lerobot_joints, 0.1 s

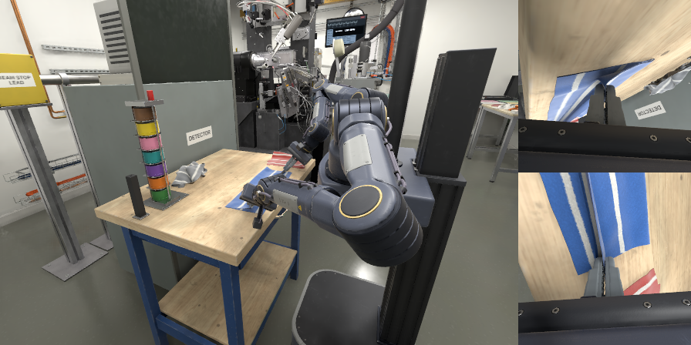R joints 44 69 34 142 -163 67 32, 376 -157 844, 61 11 -78, 79 -8 60, 2. L joints 101 85 60 131 -120 22 141, 370 213 847, 62 -53 -58, 79 41 46, 2. Torso joints 586. Base. Camera 12 847 1247, 42 -83 -37, -90 -44 -3
{"right_j1.pos": 44.0, "right_j2.pos": 69.3, "right_j3.pos": 34.2, "right_j4.pos": 141.7, "right_j5.pos": -163.3, "right_j6.pos": 67.2, "right_j7.pos": 32.0, "right_grip.pos": 2, "left_j1.pos": 100.8, "left_j2.pos": 84.8, "left_j3.pos": 59.8, "left_j4.pos": 131.4, "left_j5.pos": -120.2, "left_j6.pos": 21.6, "left_j7.pos": 141.0, "left_grip.pos": 2, "t1.pos": 586.0, "forward.pos": 0.0, "left.pos": 0.0, "turn_left.pos": 0.0}

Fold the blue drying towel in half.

{"right_j1.pos": 44.1, "right_j2.pos": 69.4, "right_j3.pos": 34.1, "right_j4.pos": 141.7, "right_j5.pos": -163.5, "right_j6.pos": 67.4, "right_j7.pos": 32.0, "right_grip.pos": 0, "left_j1.pos": 100.9, "left_j2.pos": 84.7, "left_j3.pos": 60.0, "left_j4.pos": 131.3, "left_j5.pos": -120.6, "left_j6.pos": 21.9, "left_j7.pos": 141.0, "left_grip.pos": 0, "t1.pos": 586.0, "forward.pos": 0.1, "left.pos": 0.1, "turn_left.pos": 0.0}
